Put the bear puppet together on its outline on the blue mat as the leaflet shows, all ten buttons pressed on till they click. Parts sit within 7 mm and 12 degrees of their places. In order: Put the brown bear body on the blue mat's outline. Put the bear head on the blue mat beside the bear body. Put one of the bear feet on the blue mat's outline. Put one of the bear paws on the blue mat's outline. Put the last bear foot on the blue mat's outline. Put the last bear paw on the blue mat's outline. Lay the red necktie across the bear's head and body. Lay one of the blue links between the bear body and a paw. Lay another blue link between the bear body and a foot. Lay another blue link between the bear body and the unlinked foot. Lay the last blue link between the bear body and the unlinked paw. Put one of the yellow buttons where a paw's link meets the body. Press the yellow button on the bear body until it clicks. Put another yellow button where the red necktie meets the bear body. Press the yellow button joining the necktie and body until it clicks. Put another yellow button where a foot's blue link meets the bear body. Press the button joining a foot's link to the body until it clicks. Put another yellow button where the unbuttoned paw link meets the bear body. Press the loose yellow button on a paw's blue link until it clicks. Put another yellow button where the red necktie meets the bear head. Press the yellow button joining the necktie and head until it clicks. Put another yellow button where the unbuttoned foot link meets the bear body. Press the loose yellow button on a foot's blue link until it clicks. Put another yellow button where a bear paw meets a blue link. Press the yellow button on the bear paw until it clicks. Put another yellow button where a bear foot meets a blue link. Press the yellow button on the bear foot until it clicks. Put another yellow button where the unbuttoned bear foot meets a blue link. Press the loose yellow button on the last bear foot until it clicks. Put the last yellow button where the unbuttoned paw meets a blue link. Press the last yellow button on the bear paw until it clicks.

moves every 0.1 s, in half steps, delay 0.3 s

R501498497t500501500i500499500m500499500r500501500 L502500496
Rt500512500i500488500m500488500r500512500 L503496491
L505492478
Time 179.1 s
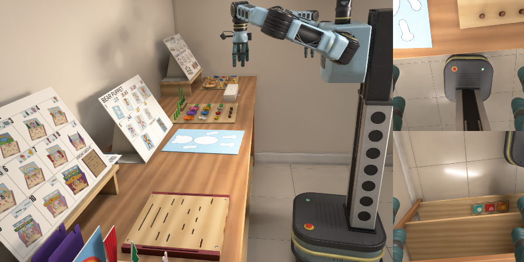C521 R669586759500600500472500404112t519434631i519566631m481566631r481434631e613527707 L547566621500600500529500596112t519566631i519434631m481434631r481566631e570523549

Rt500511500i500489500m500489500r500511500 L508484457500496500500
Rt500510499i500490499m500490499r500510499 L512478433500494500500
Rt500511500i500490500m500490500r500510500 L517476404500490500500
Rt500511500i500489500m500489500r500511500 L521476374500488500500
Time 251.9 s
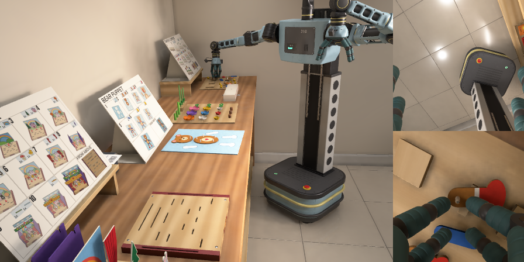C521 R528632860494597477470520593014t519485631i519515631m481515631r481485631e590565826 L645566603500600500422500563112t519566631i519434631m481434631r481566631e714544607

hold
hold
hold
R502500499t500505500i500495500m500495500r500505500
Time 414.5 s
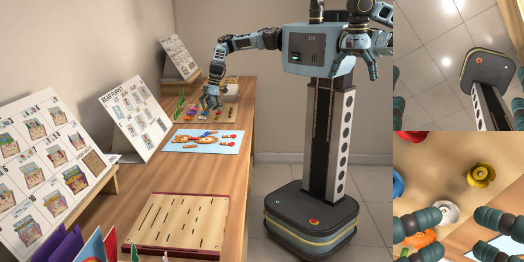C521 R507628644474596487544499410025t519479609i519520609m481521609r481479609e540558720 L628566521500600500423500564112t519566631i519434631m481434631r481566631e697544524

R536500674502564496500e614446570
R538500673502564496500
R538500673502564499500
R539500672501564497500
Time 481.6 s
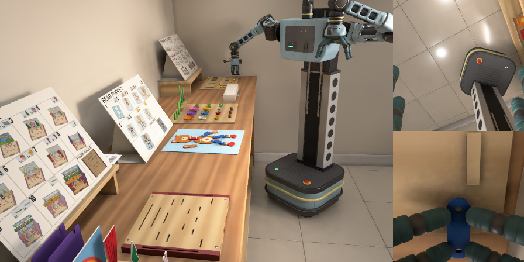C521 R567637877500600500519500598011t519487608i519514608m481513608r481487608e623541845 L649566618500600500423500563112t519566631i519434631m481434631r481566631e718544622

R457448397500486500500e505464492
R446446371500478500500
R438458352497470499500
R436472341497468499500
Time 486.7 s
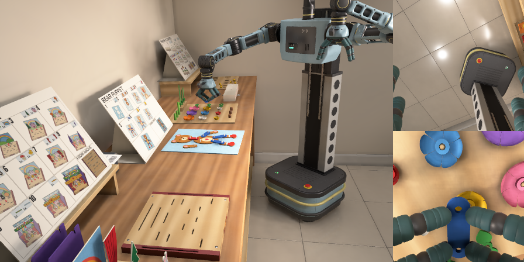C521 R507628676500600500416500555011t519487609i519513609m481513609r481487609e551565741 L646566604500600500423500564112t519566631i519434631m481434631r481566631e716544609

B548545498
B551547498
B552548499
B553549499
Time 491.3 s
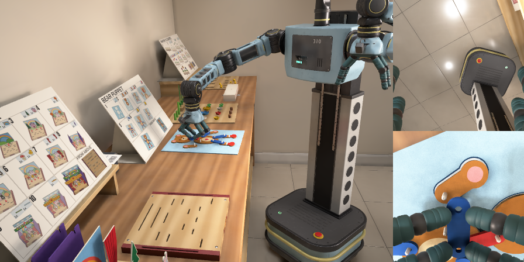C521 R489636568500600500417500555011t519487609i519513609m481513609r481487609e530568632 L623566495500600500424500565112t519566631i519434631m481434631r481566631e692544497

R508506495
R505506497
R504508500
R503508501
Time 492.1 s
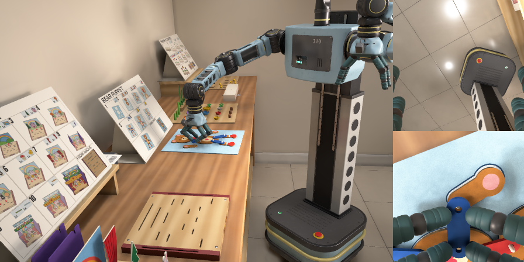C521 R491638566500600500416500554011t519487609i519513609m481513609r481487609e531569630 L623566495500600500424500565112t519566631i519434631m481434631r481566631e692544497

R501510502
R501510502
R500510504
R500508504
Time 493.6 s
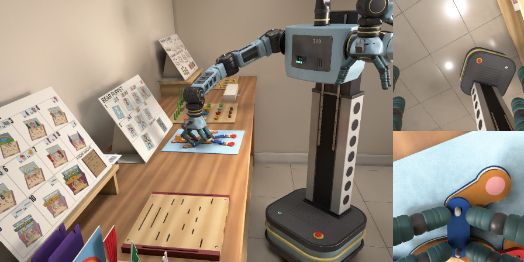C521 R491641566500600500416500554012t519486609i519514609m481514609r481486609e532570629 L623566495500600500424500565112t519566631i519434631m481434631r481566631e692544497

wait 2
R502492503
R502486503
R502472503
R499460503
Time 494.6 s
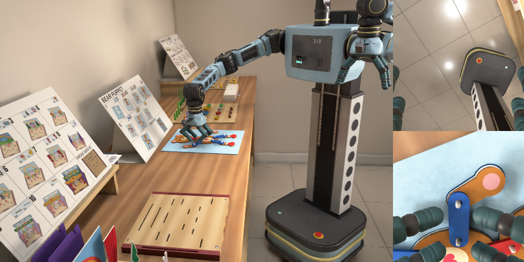C521 R491637566499600499416500554023t519481609i519520609m481519609r481481609e531569631 L623566495500600500424500565112t519566631i519434631m481434631r481566631e692544497

R500480504
R501490502
hold
hold
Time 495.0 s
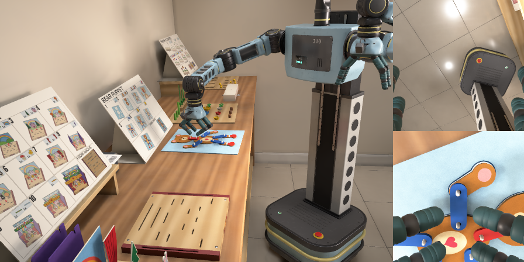C521 R491630566499600499416500554023t519481609i519520609m481519609r481481609e530566632 L623566495500600500424500565112t519566631i519434631m481434631r481566631e692544497

hold
B499499500
B494494500
B485486501
B474475501
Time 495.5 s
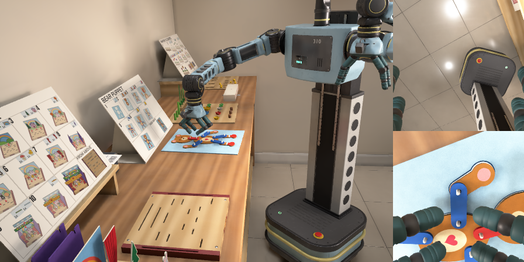C521 R491629566500600500416500554023t519481609i519520609m481519609r481481609e529566632 L623566495500600500424500565112t519566631i519434631m481434631r481566631e692544497

B465466501
B460461501
B457459502
B458460502
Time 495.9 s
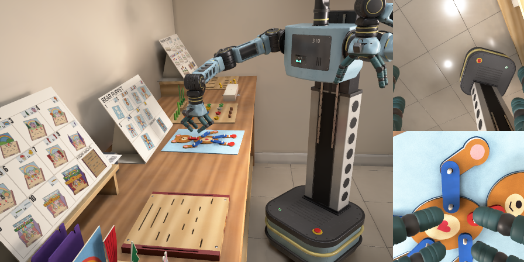C521 R493630575500600500416500554023t519481609i519520609m481519609r481481609e531566641 L625566504500600500424500565112t519566631i519434631m481434631r481566631e694544506

B462464501
B470471501
B479479501
B490490500
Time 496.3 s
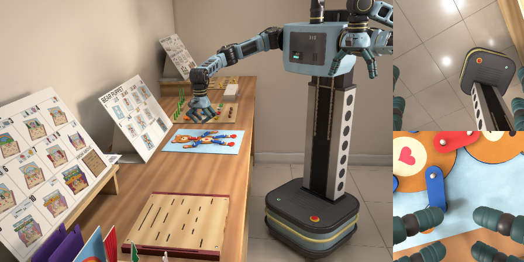C521 R498629600500600499416500554023t519481609i519520609m481519609r481481609e535566664 L631565530500600500423500564112t519566631i519434631m481434631r481566631e699544530

hold
hold
hold
hold
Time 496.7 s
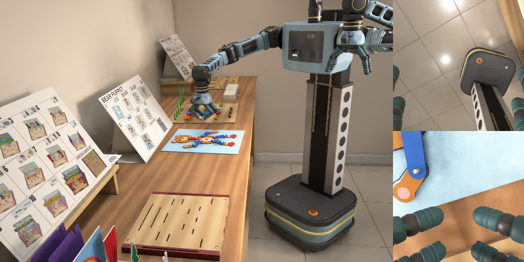C521 R500629611500600499416500554023t519481609i519520609m481519609r481481609e538566676 L632565541500600499423500564112t519566631i519434631m481434631r481566631e701544543

hold
hold
hold
hold
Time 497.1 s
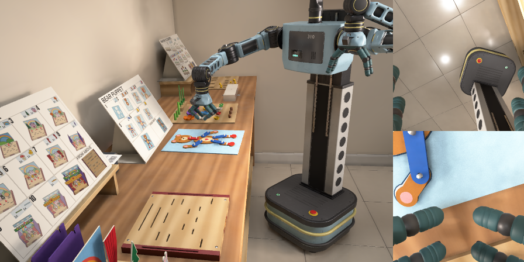C521 R500629609499600500416500554023t519481609i519520609m481519609r481481609e538566676 L633566539500600500423500564112t519566631i519434631m481434631r481566631e701544543

hold
hold
hold
Rt500496505i500504505m500504505r500496505
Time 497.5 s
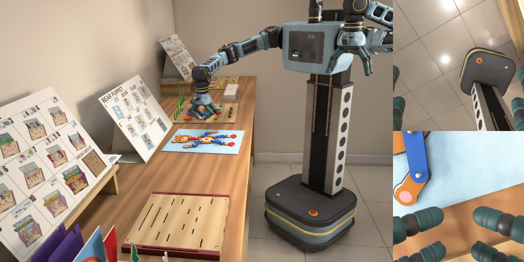C521 R500629609500600500416500554023t519481609i519520609m481519609r481481609e538566676 L632566539500600500423500564112t519566631i519434631m481434631r481566631e701544543

Rt500484516i500516517m500516517r500484517
Rt500469521i500533522m500534522r500467522
Rt500460516i500539517m500540517r500461517
Rt500471508i500533508m500534508r500467508
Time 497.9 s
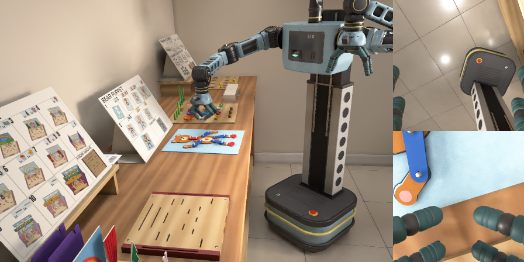C521 R500629610500600500416500554027t519478612i519521611m481521611r481479611e538566676 L632566539500600500423500564112t519566631i519434631m481434631r481566631e701544543

Rt500485501
Rt500494499
hold
Rt500501500i500497500m500497500r500504500
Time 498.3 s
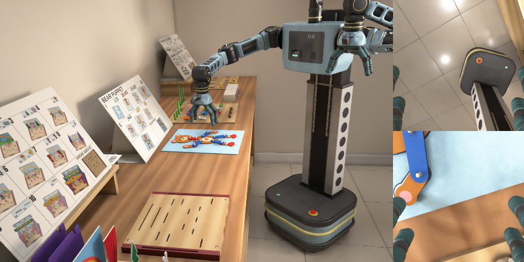C521 R500629609500600500416500554107t518438632i519561632m481561632r481440631e538566676 L632566539500600500423500564112t519566631i519434631m481434631r481566631e701544543

R503494512t500512500i500488500m500488500r500512500
R505486526
R507478552500502500500t500511499i500490499m500489499r500511499
R510472582500504500500t500510499i500490499m500490499r500511499
R514476617500510500500t500512500i500489500m500489500r500511500
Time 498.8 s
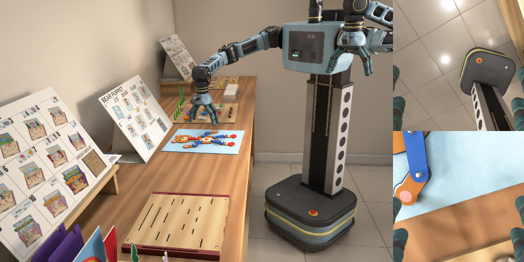C521 R500629610500600500416500554107t518438632i519562632m481563632r481439631e537566677 L632566539500600500423500564112t519566631i519434631m481434631r481566631e701544543

R520482649501516497500t500513500i500488500m500488500r500512500
R525490669501522497500t500513500i500488500m500487500r500513500
R529496679502524496500t500512500i500489500m500488500r500512500
R533498681502526496500t500512500i500489500m500488500r500512500
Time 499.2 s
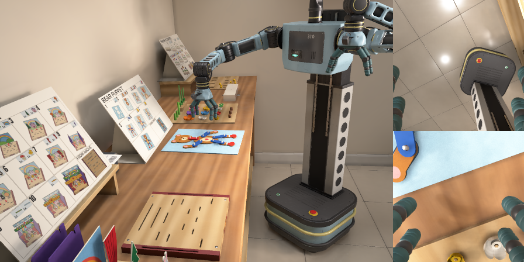C521 R501626620499600499417499555079t519453631i519549631m481549631r481452631e534565690 L632566539500600500423500564112t519566631i519434631m481434631r481566631e701544543

R536498681502526496500t500512500i500488500m500488500r500512500
R538498680502526496500t500512500i500488500m500488500r500512500
R540498681502526496500t500505500i500488500m500488500r500512500
R542498680502526496500t500505500i500493500m500493500r500505500
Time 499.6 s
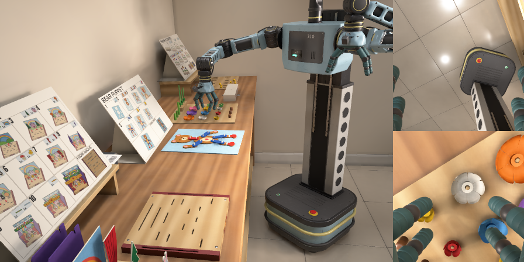C521 R505625647499600499424499565051t519469631i519536631m481535631r481466631e536563718 L632566540500600500423500564112t519566631i519434631m481434631r481566631e701544543

R544498679502526496500t500503500i500494500m500495500r500505500
R545498678501526497500t500502499i500497499m500498499r500502499
R548498678501526497500t500505499i500492498m500492498r500508498
R550498677501526497500t500501500i500498500m500498500r500501500e624432575
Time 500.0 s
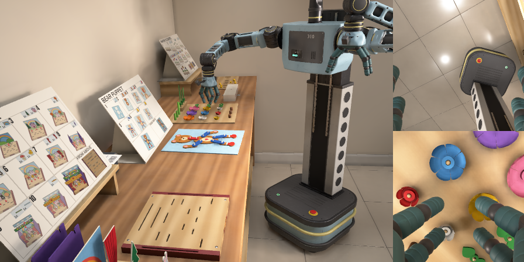C521 R510624676499600500434500575028t519479631i519523631m481523631r481478631e547556742 L632566540500600500423500564112t519566631i519434631m481434631r481566631e701544543

R551498676502528499500t500503500i500494499m500495499r500505499e625436558
R555498674503528498500t500498501i500501501m500501501r500498501e624444544
R556498673503526498500e620448532
R558498672501526497500r500498501e616454521
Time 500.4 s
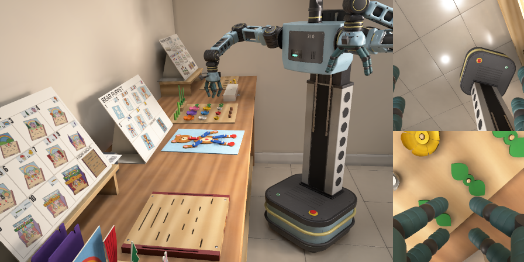C521 R517624704500600500446500584018t519483630i519518630m481518630r481483630e566545758 L632566540500600500423500564112t519566631i519434631m481434631r481566631e701544543

R561500672501526497500e607462512
R564500670502526499500e600468504
R566500669502526499500e588478500
R568498668502526499500e579484497
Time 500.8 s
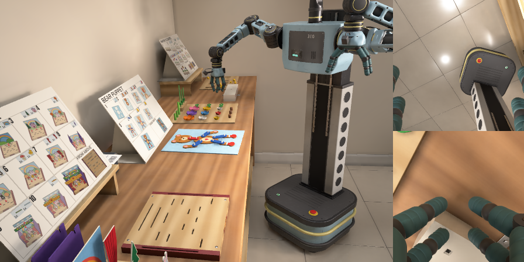C521 R525624732501600500459500591020t519482631i519518631m481518631r481482631e586536765 L632566540500600500423500564112t519566631i519434631m481434631r481566631e701544543

R569498670502526499500e564496497
R572498668502526499500e556506498
R574500667502526499500e542512499
R574500664502526499500e532520501
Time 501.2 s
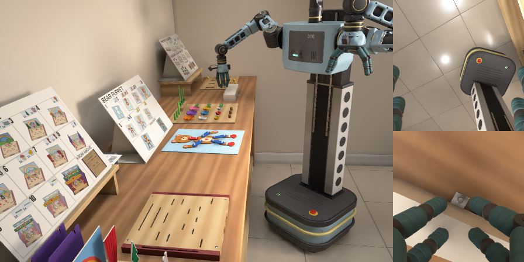C521 R535624760501600500472501596021t519481631i519518631m481518631r481481631e601532766 L632566540500600500423500564112t519566631i519434631m481434631r481566631e701544543

R577500664502526499500e521526503
R578504662503524498500e509534506
R578512659503524498500e495548510
R574522645503518498500
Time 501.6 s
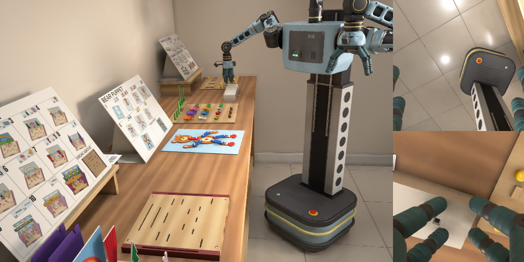C521 R547624787502600499487501599021t519481631i519518631m481518631r481481631e609534765 L632566540500600500423500564112t519566631i519434631m481434631r481566631e701544543

R567530626
R550530596
R534524568
R520516542
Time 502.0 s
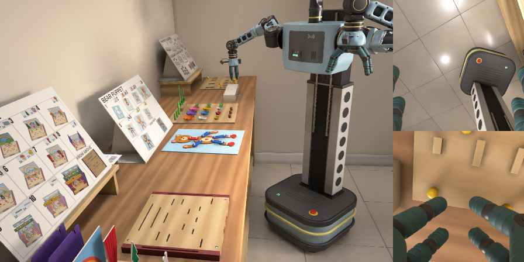C521 R559626813502600499500501600021t519481631i519518631m481518631r481481631e610541767 L633566540500600500423500564112t519566631i519434631m481434631r481566631e701544543

R510508522
hold
hold
hold
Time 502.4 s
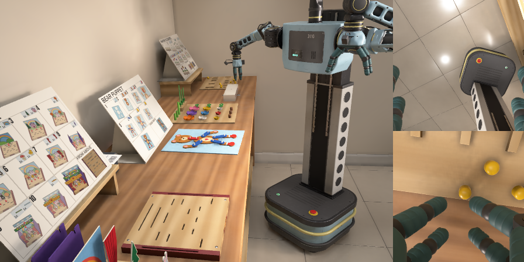C521 R566630826503600499502501600021t519481631i519518631m481518631r481481631e605549768 L632566540500600500423500564112t519566631i519434631m481434631r481566631e701544543

R500500500500502500500
hold
hold
R500498500500500500500
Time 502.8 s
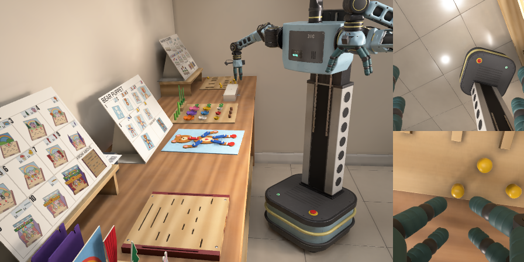C521 R566631827503600500502500600021t519481631i519518631m481518631r481481631e605550768 L632566540500600500423500564112t519566631i519434631m481434631r481566631e701544543

hold
R499502498
R496512498
R496522498
R494528499
R497528499
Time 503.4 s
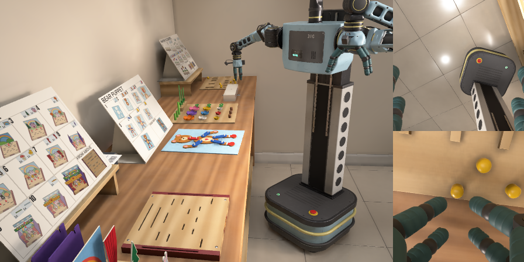C521 R566631828503600500502500600021t519481631i519518631m481518631r481481631e604550768 L632566540500600500423500564112t519566631i519434631m481434631r481566631e701544543

R497522499
R499516498
hold
hold
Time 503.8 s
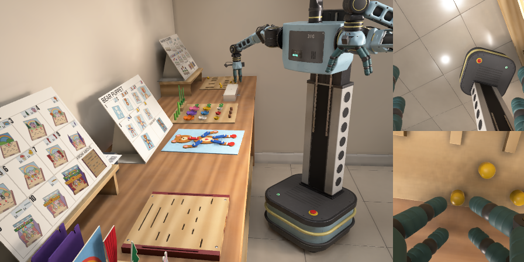C521 R566635827503600499502500600021t519481631i519518631m481518631r481481631e603552768 L632566540500600500423500564112t519566631i519434631m481434631r481566631e701544543

R502502499
hold
hold
Rt500505500i500495500m500495500r500505500
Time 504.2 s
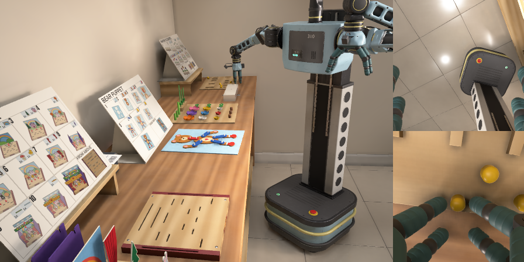C521 R565637827503600500502500600021t519481631i519518631m481518631r481481631e602554768 L633566540500600500423500564112t519566631i519434631m481434631r481566631e701544543

R502500499
Rt500506500m500495500r500505500
Rt500506500i500494500m500495500r500505500
Rt500505500i500493499m500495500r500505500
Rt500501500i500498499m500495500r500505500
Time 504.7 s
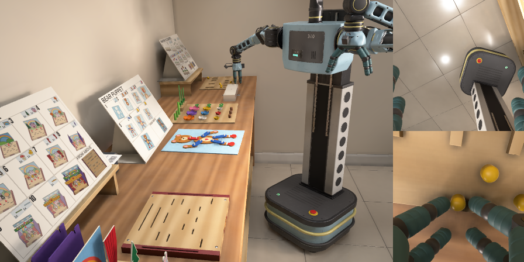C521 R566637827503600500502500600016t519485631i519517632m481515631r481485631e602553768 L633566540500600500423500564112t519566631i519434631m481434631r481566631e701544543

Rm500495500r500505500
Rm500495500r500505500
R500498500t500502499m500497500r500503500
R500490500t500505498i500492498m500496498r500504498
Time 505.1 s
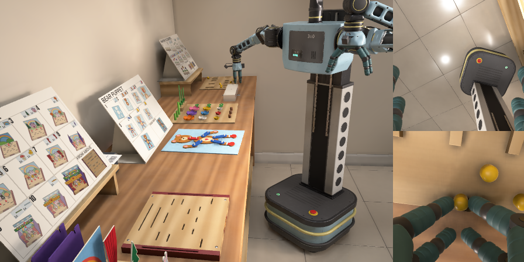C521 R566637827503600500502500600013t519488632i519517632m481509631r481490631e602553768 L633566540500600500423500564112t519566631i519434631m481434631r481566631e701544543

R500476500t500508497i500487496m500492495r500509495
R501458497i500488496
R502434499m500492496
R501416497
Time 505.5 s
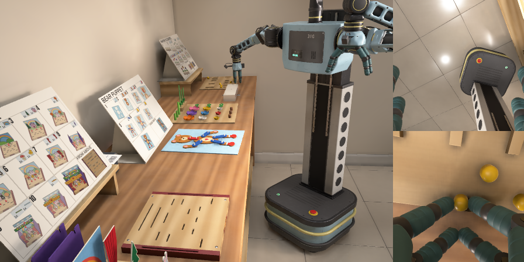C521 R565636827503600500502500600011t519489631i519516631m481507631r481493631e602553768 L632566540500600500423500564112t519566631i519434631m481434631r481566631e701544543

R502426499
R502448499
hold
R500488500
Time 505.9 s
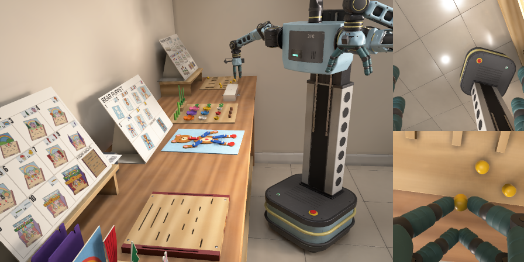C521 R566626827503600500502500600010t519489631i519516631m481506630r481494630e604548768 L632566540500600500423500564112t519566631i519434631m481434631r481566631e701544543

hold
hold
hold
hold
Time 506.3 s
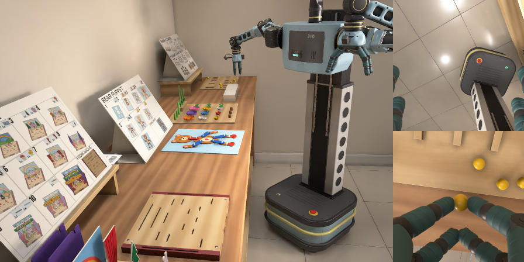C521 R566621827503600500502500600010t519489631i519516631m481506630r481494630e606544767 L632566540500600500423500564112t519566631i519434631m481434631r481566631e701544543

hold
R501500497
R501500494
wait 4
B503503500
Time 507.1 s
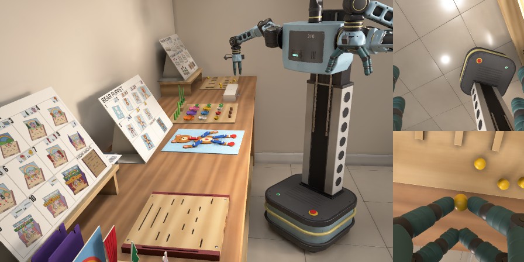C521 R566621827503600500502500600010t519489631i519516631m481506630r481494630e606544767 L632566540500600500423500564112t519566631i519434631m481434631r481566631e701544543

B511510500
B522521500
B533530500
B539536500
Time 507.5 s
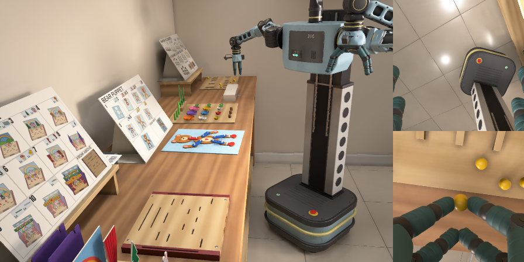C521 R566622826503600499502501600010t519489631i519516631m481506630r481494630e606543767 L632565540500600499423500564112t519566631i519434631m481434631r481566631e701544542

B541538500
B538535500
B531528500
B521519500
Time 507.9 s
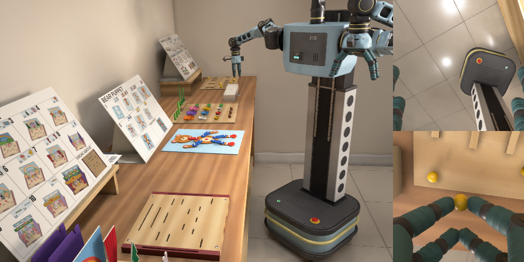C521 R562621806503600500502500600010t519489631i519516631m481506630r481494630e603543750 L628566519500600500423500564112t519566631i519434631m481434631r481566631e698544526

hold
hold
hold
hold
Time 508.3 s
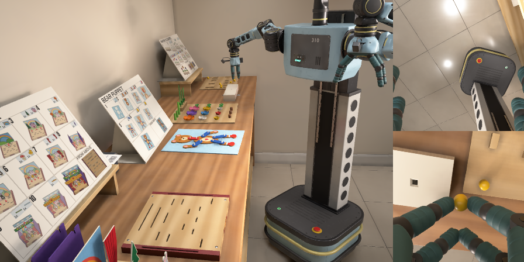C521 R558620790503600500502500600010t519489631i519516631m481506630r481494630e599543733 L625566503500600500423500564112t519566631i519434631m481434631r481566631e694544508

hold
hold
hold
hold
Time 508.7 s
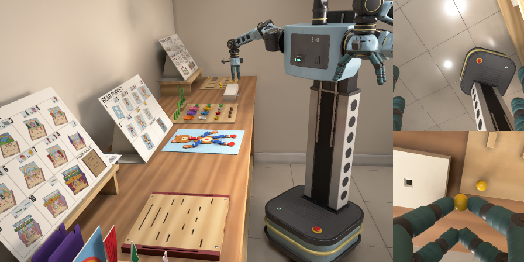C521 R559622792503600499502501600010t519489631i519516631m481506630r481494630e599543732 L625565505500600499423500564112t519566631i519434631m481434631r481566631e694544508

hold
R494496487
R486492471
R473486444500498500500
